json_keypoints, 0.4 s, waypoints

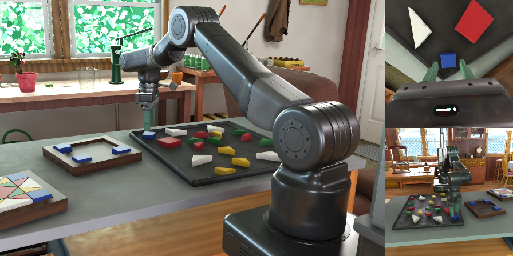R 800 19 915, 0 0 -100, -81 59 0, 53. Base. Camera -445 547 1278, 84 -47 -26, -48 -87 2
{"arm": {"points": [800.5, 19.7, 1035.0, 830.0, -2.1, 915.0, 770.5, 40.9, 915.0]}, "base": [0.0, 0.0, 0.000]}

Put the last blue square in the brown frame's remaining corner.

{"arm": {"points": [800.6, 20.0, 1014.5, 830.0, -1.8, 894.4, 770.6, 41.2, 894.5]}}
